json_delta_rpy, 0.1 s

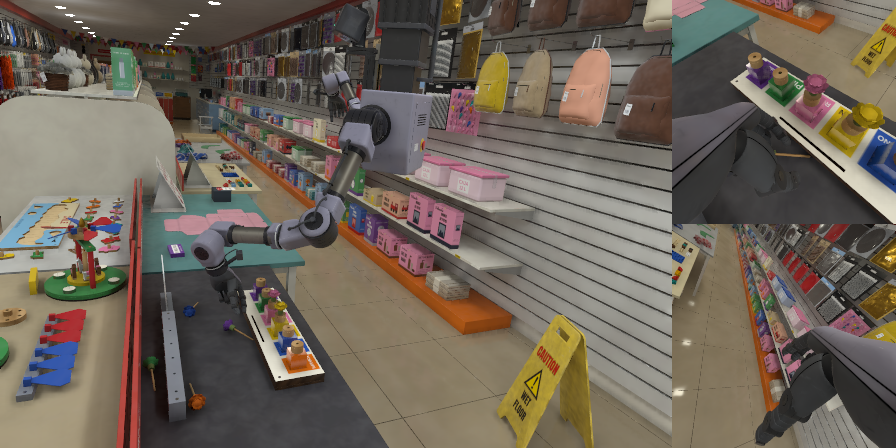R 540 -746 609, -6 -20 -98, 15 -97 19, 96, tips 15 -12 123, 26 105 124, 5 106 125, -16 106 122, -40 102 103. L 283 492 94, -47 23 -85, -29 87 39, 23, tips 15 -20 124, 23 -73 125, 5 -44 74, -11 -40 66, -27 -38 59. Base. Camera -407 1513 745, 35 -89 -28, -92 -39 8

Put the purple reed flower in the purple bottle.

{"left": {"position": {"x": 11.5, "y": -4.5, "z": -3.7}, "rotation": {"roll": -5.6, "pitch": -3.9, "yaw": -2.6}}}
